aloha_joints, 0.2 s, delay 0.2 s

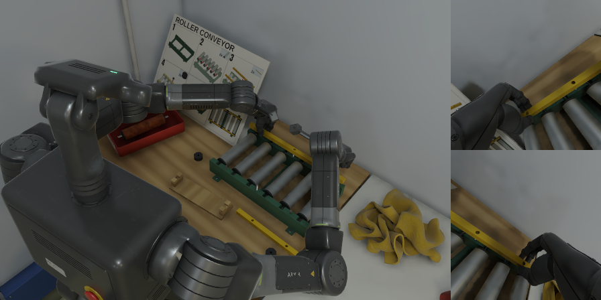R joints 48 30 -29 89 25 -85 33, 602 -261 82, 0 0 -100, 99 -16 0, 8, tips 15 33 124, 25 57 126, 6 57 125, -10 43 56, -22 42 51. L joints 81 7 -83 62 48 -64 52, 641 -24 82, 0 0 -100, -99 16 0, 8, tips 15 -35 124, 23 -58 126, 6 -59 125, -10 -42 56, -22 -41 51. Torso joints 276. Base. Camera -247 -435 1026, 58 36 -73, 54 -84 1
[1.408, 0.122, -1.445, 1.083, 0.844, -1.117, 0.903, 0.09, 0.015, -0.035, 0.124, 0.023, -0.058, 0.126, 0.006, -0.059, 0.125, -0.010, -0.042, 0.056, -0.022, -0.041, 0.051, 0.830, 0.515, -0.512, 1.559, 0.432, -1.480, 0.578, 0.09, 0.015, 0.033, 0.124, 0.025, 0.057, 0.126, 0.006, 0.057, 0.125, -0.010, 0.043, 0.056, -0.022, 0.042, 0.051, 0.276, 0.000, 0.000, 0.000]

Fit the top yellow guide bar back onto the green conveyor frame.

[1.387, 0.116, -1.450, 1.068, 0.828, -1.096, 0.905, 0.00, 0.018, -0.060, 0.114, 0.021, -0.045, 0.120, 0.005, -0.047, 0.120, -0.011, -0.042, 0.056, -0.021, -0.041, 0.051, 0.806, 0.513, -0.516, 1.553, 0.420, -1.451, 0.581, 0.00, 0.018, 0.057, 0.114, 0.022, 0.045, 0.121, 0.005, 0.044, 0.119, -0.011, 0.043, 0.055, -0.022, 0.042, 0.050, 0.276, 0.000, 0.000, 0.000]
